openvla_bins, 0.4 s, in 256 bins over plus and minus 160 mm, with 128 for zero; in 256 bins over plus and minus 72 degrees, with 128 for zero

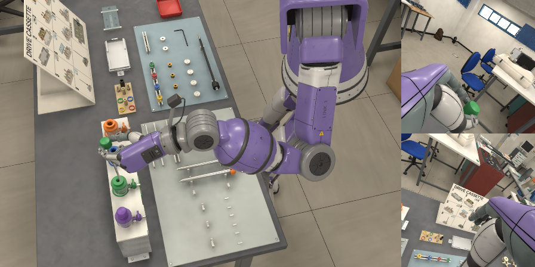R -60 -405 1087, 0 57 82, -99 -9 6, 96, tips 15 -12 123, 21 106 124, 4 106 125, -13 107 122. L -208 24 956, -78 -16 60, 52 -70 49, 10, tips 14 -30 124, 15 -64 126, 7 -45 63, -10 -43 56. Base. Camera 1141, 0 -57 -82

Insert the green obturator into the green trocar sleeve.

128 128 128 128 128 128 255 128 128 128 128 128 128 128 128 128 128 128 128 128 132 132 134 123 132 0 128 128 128 128 128 128 128 128 128 128 128 128 128 128 128
